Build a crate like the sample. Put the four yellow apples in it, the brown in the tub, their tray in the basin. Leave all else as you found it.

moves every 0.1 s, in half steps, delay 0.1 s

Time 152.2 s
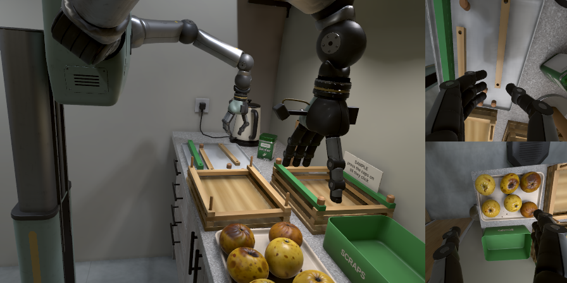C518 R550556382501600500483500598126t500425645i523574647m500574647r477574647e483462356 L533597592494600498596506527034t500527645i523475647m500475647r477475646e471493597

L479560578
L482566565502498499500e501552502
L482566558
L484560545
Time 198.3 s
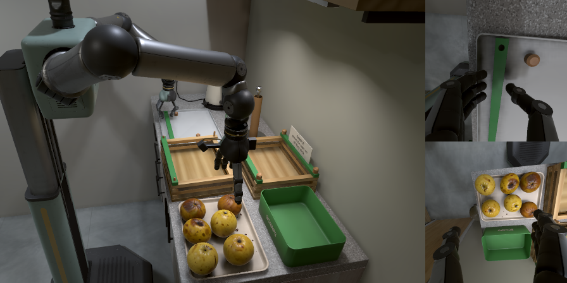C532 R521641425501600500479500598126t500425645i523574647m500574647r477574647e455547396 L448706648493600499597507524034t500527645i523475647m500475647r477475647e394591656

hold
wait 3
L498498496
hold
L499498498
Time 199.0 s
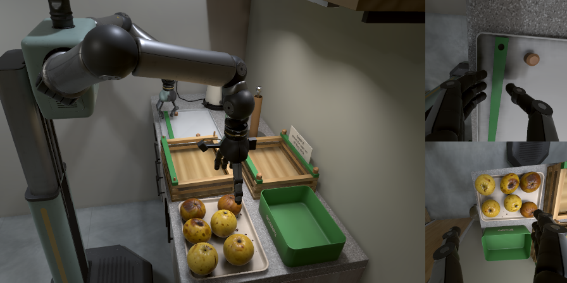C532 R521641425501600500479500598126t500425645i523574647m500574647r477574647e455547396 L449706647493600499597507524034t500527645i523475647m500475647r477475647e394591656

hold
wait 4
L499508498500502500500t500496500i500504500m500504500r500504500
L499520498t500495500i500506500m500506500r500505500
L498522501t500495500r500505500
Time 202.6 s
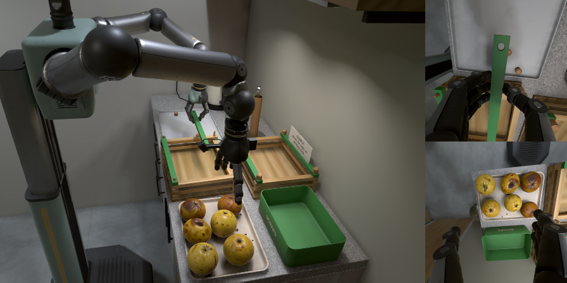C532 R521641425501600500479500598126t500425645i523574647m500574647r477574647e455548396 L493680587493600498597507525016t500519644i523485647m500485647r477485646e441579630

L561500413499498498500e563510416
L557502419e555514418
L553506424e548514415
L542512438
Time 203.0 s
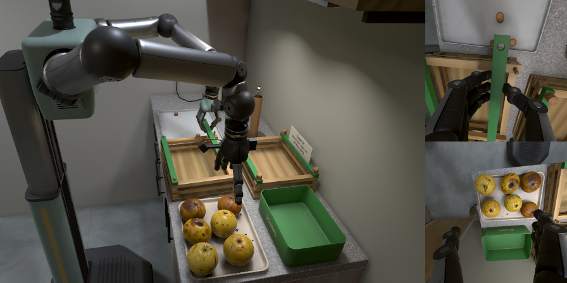C532 R521641424501600500479500598126t500425645i523574647m500574647r477574647e455548396 L507681568494600497596507526016t500519644i523485647m500485647r477485646e454581613

L531514455
L519510472
L509506487
L503502496
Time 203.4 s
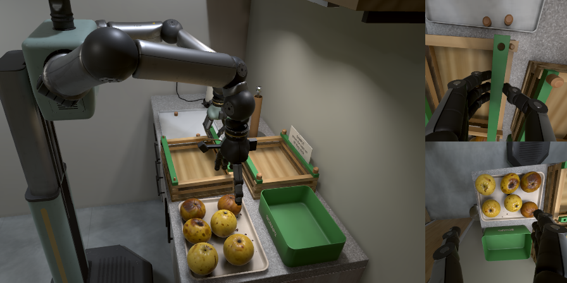C532 R521641424501600500479500598126t500425645i523574647m500574647r477574647e454548396 L513684559494600498596507526016t500519644i523485647m500485647r477485646e460584599

L498500501
hold
hold
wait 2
L496498505
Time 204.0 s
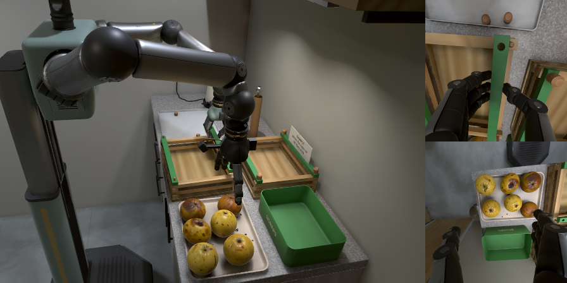C532 R521641425501600500479500598126t500425645i523574647m500574647r477574647e454548396 L514684559494600497596506526016t500519644i523485647m500485647r477485646e461585598

hold
hold
hold
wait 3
L505496506497498499500
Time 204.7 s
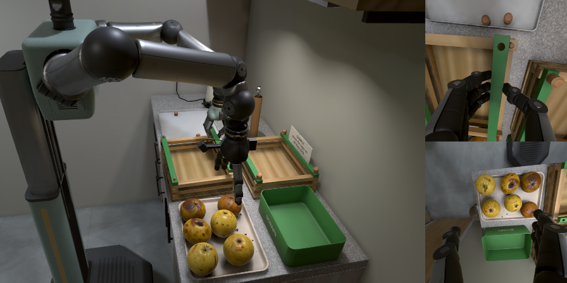C532 R521641425501600500479500598126t500425645i523574647m500574647r477574647e454548396 L514684559494600497596506526016t500519644i523485647m500485647r477485646e461585599

L513494509
L516496510500498500500
L513498507500498500500
L507500505
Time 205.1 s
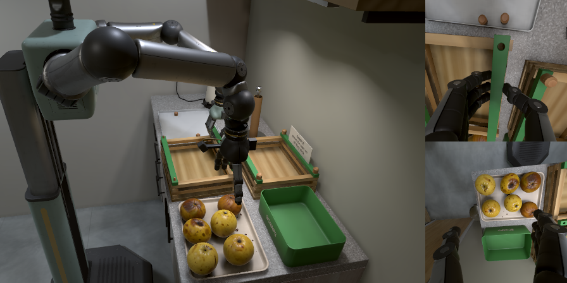C532 R521641425501600500479500598126t500425645i523574647m500574647r477574647e454548396 L517684560494600497596506527016t500519644i523485647m500485647r477485646e461585597

L502502504
L499504503
L496506502
L496508502
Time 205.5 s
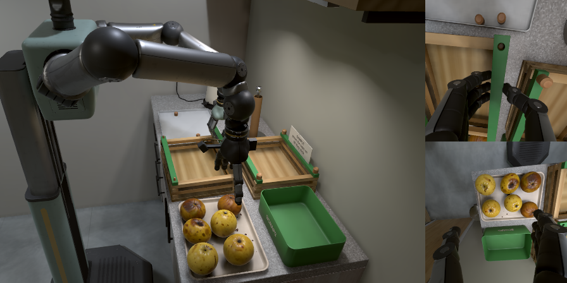C532 R521641425501600500479500598126t500425645i523574647m500574647r477574647e454548396 L518685561494600496596507528016t500519644i523485647m500485647r477485646e461585596

L496510502
hold
hold
hold
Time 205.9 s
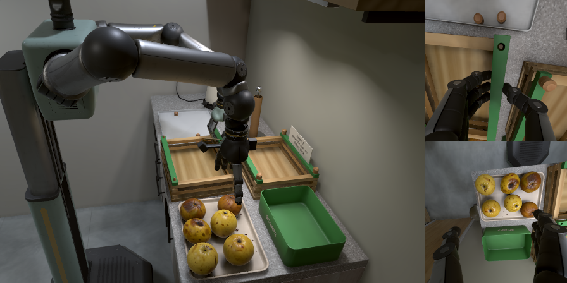C532 R521641425501600500479500598126t500425645i523574647m500574647r477574647e454548396 L518687561494600497596507528016t500519644i523485647m500485647r477485646e462587596

L496500500
L496506500
L496514502
L496522502
L498520501
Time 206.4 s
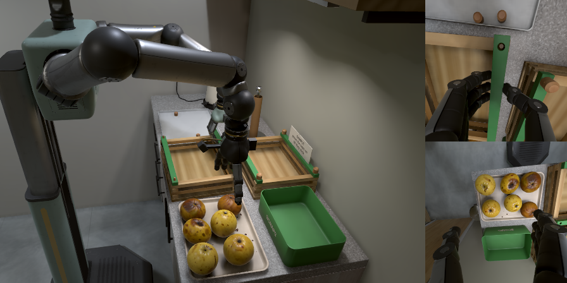C532 R521641425501600500479500598126t500425645i523574647m500574647r477574647e454548396 L518688561494600497596507528016t500519644i523485647m500485647r477485646e462588596

L498514501
L496506502
hold
hold
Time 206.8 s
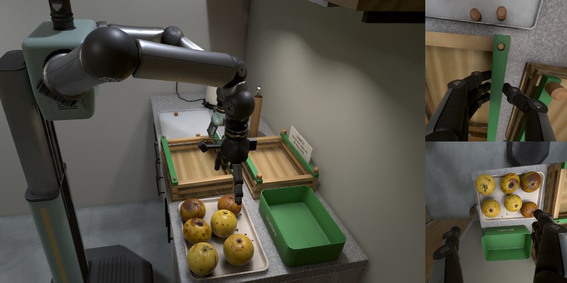C532 R521641425501600500479500598126t500425645i523574647m500574647r477574647e454548396 L518692561494600497596507527016t500519644i523485647m500485647r477485646e462590595

Lt500480492i500511496m500511496r500511496
L496496502t500493498i500504499m500504499r500504499
Lt500501500i500499500m500499500r500499500
hold
Li500499500m500499500r500499500
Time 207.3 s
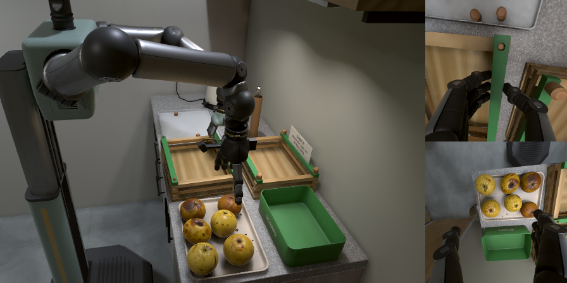C532 R521641425501600500479500598126t500425645i523574647m500574647r477574647e454548396 L518692561494600497596506528019t500520645i523484647m500484647r477483647e462590595

L496492502t500500499i500499500m500499500r500499500
L496466502t500502500i500497500m500497500r500497500
L496438502t500506499i500492499m500492499r500493499
L496422502t500507500m500493500r500494500
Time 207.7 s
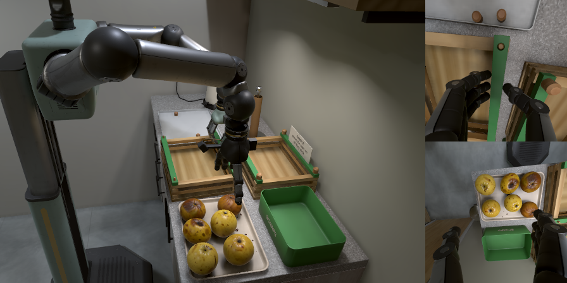C532 R521641425501600500479500598126t500425645i523574647m500574647r477574647e454548396 L518687561494600496596506528022t500522645i523482647m500482647r477481647e462588596

L495430503t500504500i500495500m500495500e498450496
L496458500t500501500r500498500
L496484500
hold
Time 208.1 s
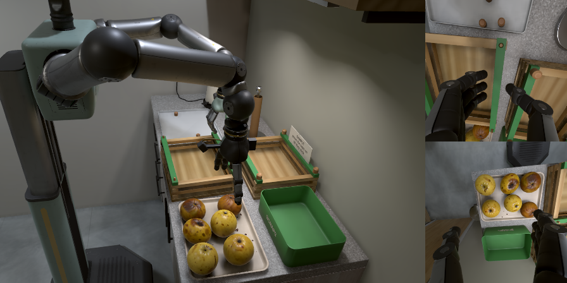C532 R521641425501600500479500598126t500425645i523574647m500574647r477574647e454548396 L518675561495600496596506528033t500526645i523476647m500476647r477476647e461579597

hold
Lt500500501r500499500
L496498502t500507503i500489502m500493502r500489502
Lt500523505i500463502m500477504r500463503
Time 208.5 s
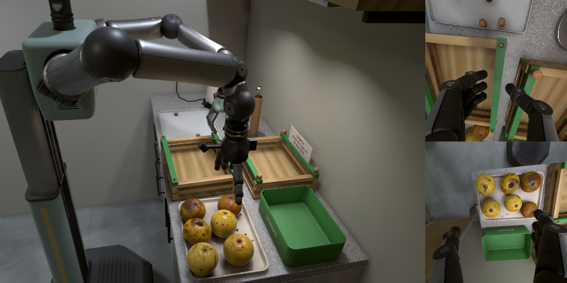C532 R521641425501600500479500598126t500425645i523574647m500574647r477574647e454548396 L518675561494600496596507528033t500526645i523476647m500476647r477476646e461579597

Lt500540503i500443496m500460502r500443496
Lt500541499i500440486m500461499r500440486
Lt500534496i500458484m500469496r500458484
Lt500519495i500479489
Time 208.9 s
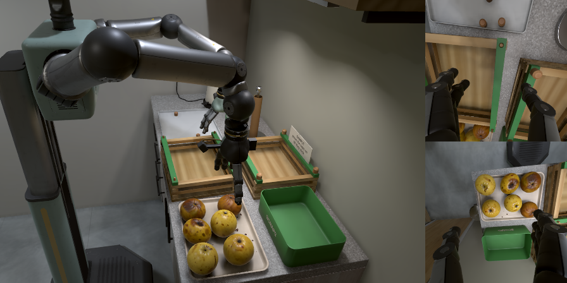C532 R521641425501600500479500598126t500425645i523574647m500574647r477574647e454548396 L518675560494600496596506528107t500562649i523418643m500438650r477418643e461578597

Li500487491r500488491
Li500491493r500491493
L496498505t500501499m500501500
L489500514t500497499m500505499
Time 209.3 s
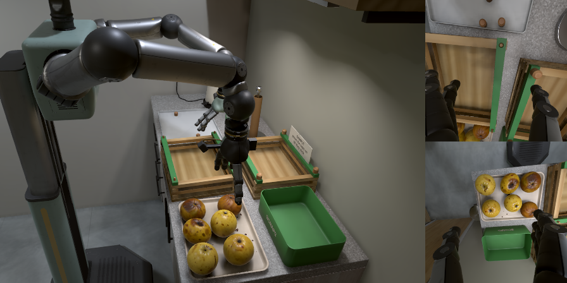C532 R521641425501600500479500598126t500425645i523574647m500574647r477574647e454548396 L518675560494600496596506528126t500574646i523401633m500426647r477402633e461579597

L482500527t500492500m500508500
L473500543t500490499i500499499m500510499
L466500556t500490499m500510499
L461500565t500491499m500511499
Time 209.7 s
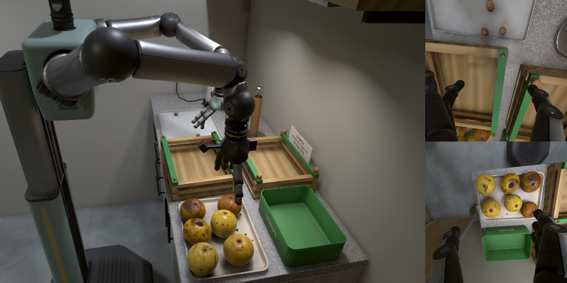C532 R521641424501600500479500598126t500425645i523574647m500574647r477574647e454548396 L514676567494600496596506528112t500566645i523398630m500436647r477398629e458578603

L460500567t500493500m500511500
L460500567503500501500t500493500m500511500
L460500567t500494500m500511500
L459500566t500493500m500512500
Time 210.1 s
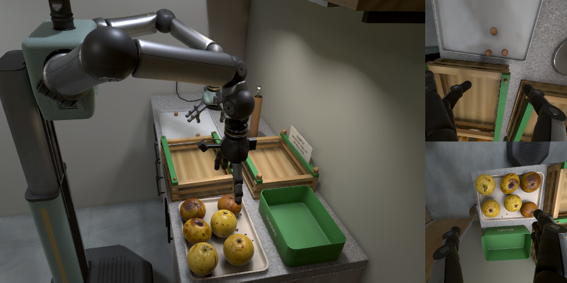C532 R521641425501600500479500598126t500425645i523574647m500574647r477574647e454548396 L506676582494600497596506527091t500558645i523397629m500449646r477398629e451577616

L459502566t500492500m500512500
L460502567500498500500t500492500m500512500
L460502567t500491500m500512500
L459500566t500491500m500512500e465496536
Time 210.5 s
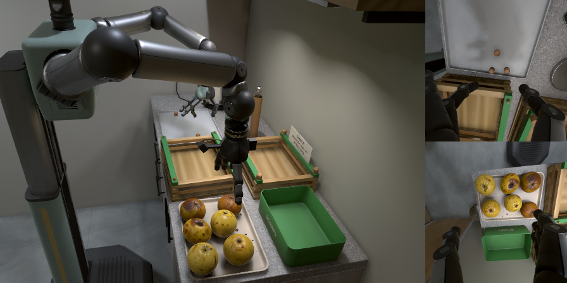C532 R521641425501600500479500598126t500425645i523574647m500574647r477574647e454548396 L498677596494600497596506528070t500550645i523397629m500463646r477398629e442577628

L459500566t500491500m500511500e462492535
L461502565t500491500m500505500
L460504567501500502500t500491500m500504500
L462500567t500490500
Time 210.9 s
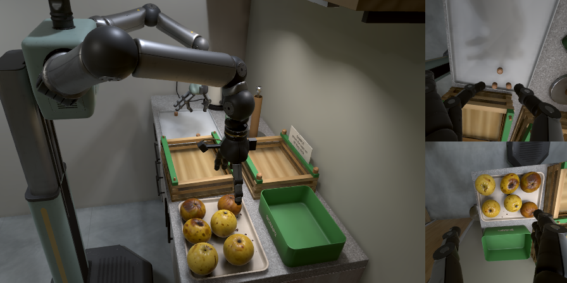C532 R521641425501600500479500598126t500425645i523574647m500574647r477574647e455548396 L490677610494600497596506528051t500541645i523397629m500473646r477398629e433576637

L461500565t500489500
L461500565t500498499m500504499
L461502565t500490497i500504503m500516495r500503502
L461502565t500498499i500499500m500500501r500500499
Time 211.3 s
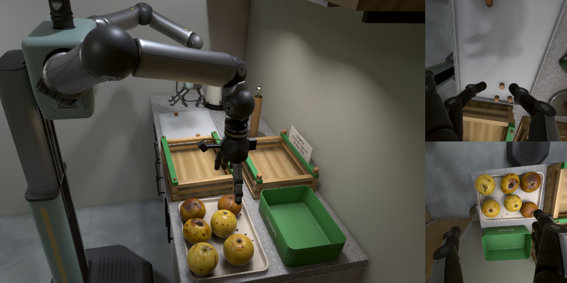C532 R521641425501600500479500598126t500425645i523574647m500574647r477574647e455548396 L482678625494600498596507528039t500533645i523398629m500476646r477398629e423576644

L461500565502498499500t500496500i500499499m500497501r500499499
L461502565i500498498m500496502e465496516
L463508564t500497501m500496501e467502515
L465516563e471510513
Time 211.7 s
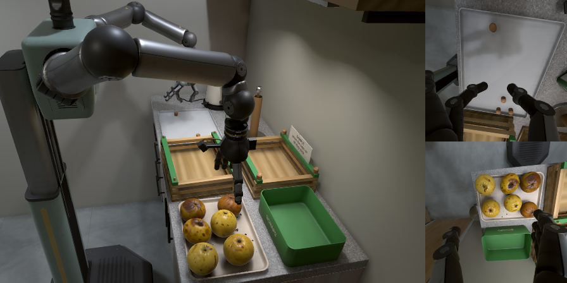C532 R521641425501600500479500598126t500425645i523574647m500574647r477574647e455548396 L474679639494600498595507529034t500529644i523398629m500478646r477397629e413577649

L463526559
L466534556
L468542552
L473548543
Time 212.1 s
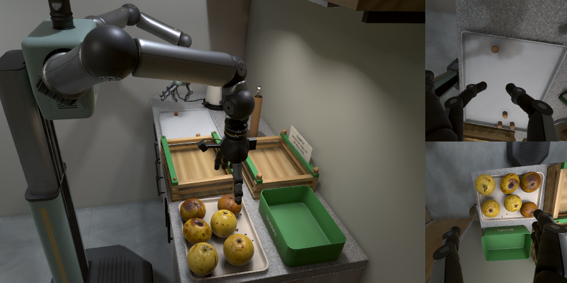C532 R521641425501600500479500598126t500425645i523574647m500574647r477574647e455548396 L467685652494600498595507529034t500527645i523398629m500476647r477397629e406580652

L475554540e497530504
L479550533503498501500e504530503
L480548531e506526499
L483540524e503524496
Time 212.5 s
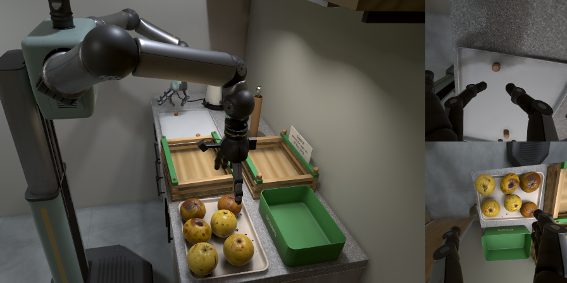C532 R521641425501600500479500598126t500425645i523574647m500574647r477574647e455548396 L462695660493600498595507530034t500527645i523398629m500476647r477397629e404585653

L489534517e504528498
L492524511
L496514505
L497504499
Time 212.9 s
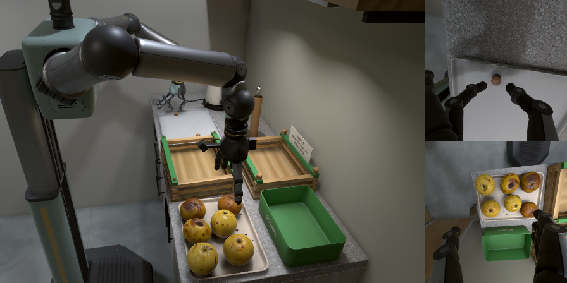C532 R521641425501600500479500598126t500425645i523574647m500574647r477574647e455548396 L460704664493600499595507530034t500527645i523398629m500476647r477397629e404590653

L496500497
hold
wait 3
L498498496
hold
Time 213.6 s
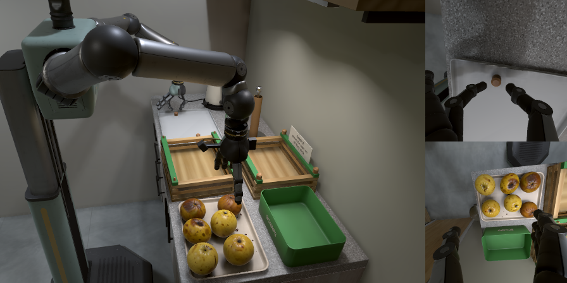C532 R521641425501600500479500598126t500425645i523574647m500574647r477574647e455548396 L460704664493600499595507530034t500527645i523398629m500476647r477397629e404591653

L499498498
hold
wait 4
L496508497499498498500t500497500m500504500
L495520496497496499500t500495500m500506500
